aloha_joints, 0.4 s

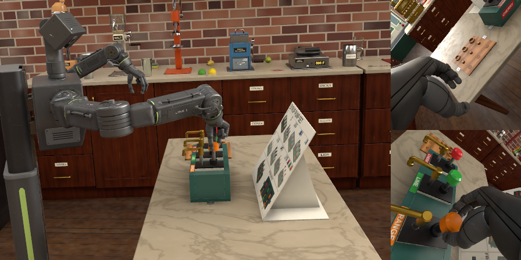R joints 100 74 -96 90 117 -66 -40, 514 -358 969, -4 1 -100, 61 79 -2, 27, tips 12 18 104, 20 58 105, 5 57 105, -8 36 47, -18 35 42. L joints 147 95 -119 125 101 -78 3, 391 332 1052, 1 0 -100, -85 52 0, 33, tips 12 -17 105, 20 -62 105, 5 -62 105, -8 -34 55, -18 -33 50. Torso joints 649. Base. Camera 19 -1919 1448, 26 93 -25, 96 -28 -5
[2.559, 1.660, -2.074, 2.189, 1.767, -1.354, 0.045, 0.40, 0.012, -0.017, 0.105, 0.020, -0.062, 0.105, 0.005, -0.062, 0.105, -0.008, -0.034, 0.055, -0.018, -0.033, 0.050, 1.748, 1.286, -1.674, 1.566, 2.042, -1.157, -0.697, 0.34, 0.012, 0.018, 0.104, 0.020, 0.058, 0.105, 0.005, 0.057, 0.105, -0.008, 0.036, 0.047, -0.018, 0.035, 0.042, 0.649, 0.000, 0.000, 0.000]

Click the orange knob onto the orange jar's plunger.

[2.558, 1.657, -2.076, 2.187, 1.767, -1.351, 0.046, 0.40, 0.012, -0.017, 0.105, 0.020, -0.062, 0.105, 0.005, -0.062, 0.105, -0.009, -0.034, 0.055, -0.017, -0.033, 0.049, 1.729, 1.294, -1.679, 1.579, 2.039, -1.135, -0.703, 0.13, 0.016, 0.052, 0.090, 0.017, 0.038, 0.098, 0.004, 0.041, 0.098, -0.008, 0.037, 0.047, -0.018, 0.034, 0.043, 0.649, 0.000, 0.000, 0.000]
